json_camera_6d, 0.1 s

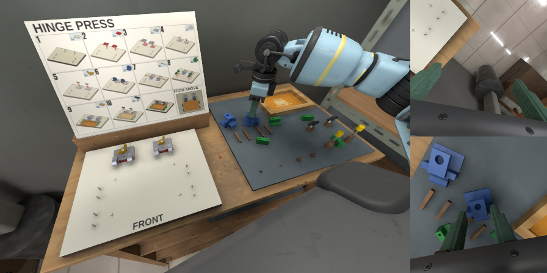R 175 -97 560, 0 67 74, 35 -70 63, 36. L -394 93 161, 0 67 74, -65 56 -51, 110. Base. Head -25 48. Camera 423, 0 -67 -74
{"right": {"position": [0.175, -0.097, 0.560], "rotation": [-0.938, -0.259, 0.230, 0.346, -0.697, 0.628], "gripper": 0.036}, "left": {"position": [-0.394, 0.093, 0.161], "rotation": [0.761, 0.479, -0.438, -0.649, 0.563, -0.512], "gripper": 0.110}, "base": [0.000, 0.000, 0.000], "head": [-0.435, 0.838]}

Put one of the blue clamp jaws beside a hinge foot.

{"right": {"position": [0.175, -0.088, 0.570], "rotation": [-0.938, -0.258, 0.230, 0.346, -0.697, 0.628], "gripper": 0.036}, "left": {"position": [-0.394, 0.093, 0.161], "rotation": [0.761, 0.479, -0.438, -0.649, 0.563, -0.512], "gripper": 0.110}, "base": [0.000, 0.000, 0.000], "head": [-0.435, 0.838]}
